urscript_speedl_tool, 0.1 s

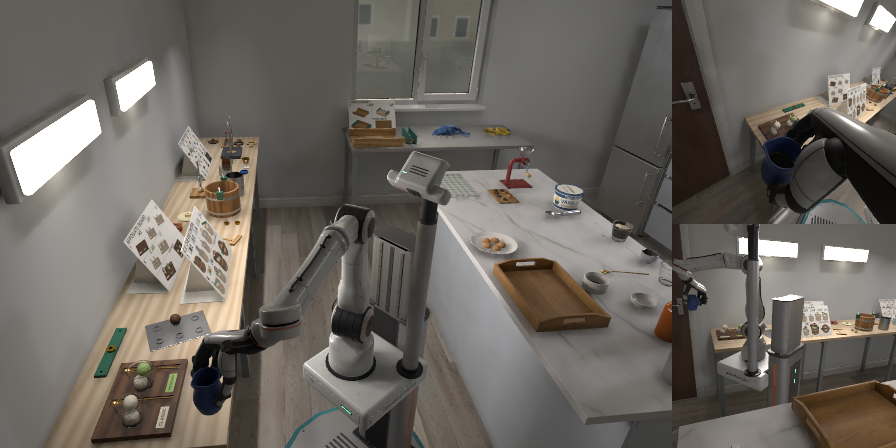R -289 871 786, -30 92 -27, -68 -1 74, 63, tips 20 25 176, 30 109 178, 6 110 178, -18 103 173, -39 123 155. Base. Camera 1242, 1 47 88, 100 -1 0

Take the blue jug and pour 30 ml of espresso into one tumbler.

speedl(in_tool([0.005, -0.005, 0.006, 0.00, 0.00, 0.00]), a=5)
rq_move(164)
set_thumb([0.011, 0.005, 0.008])
set_index([0.000, 0.000, 0.000])
set_middle([0.000, 0.000, 0.000])
set_ring([0.000, 0.000, 0.000])
set_little([0.000, 0.000, 0.000])
set_base([0.170, 0.121, -0.55])
